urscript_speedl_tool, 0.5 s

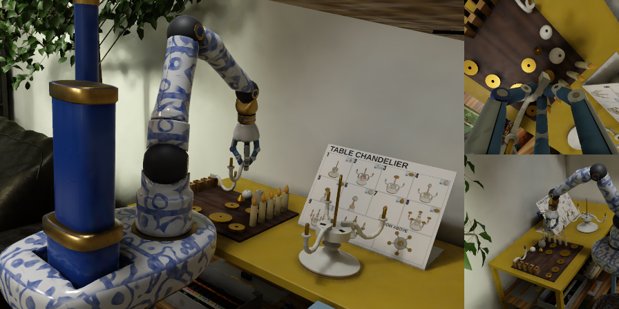R 76 390 1441, 7 98 20, 89 3 -46, 9, tips 0 -18 146, 8 6 144, -8 5 144. Base. Camera 582, 2 25 97, 100 -7 0

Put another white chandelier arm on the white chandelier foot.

speedl(in_tool([-0.130, 0.205, -0.011, -0.17, -0.02, 1.03]), a=5)
rq_move(255)
set_thumb([0.000, 0.000, 0.000])
set_index([0.000, 0.000, 0.000])
set_middle([0.000, 0.000, 0.000])
set_base([0.000, 0.000, 0.000])
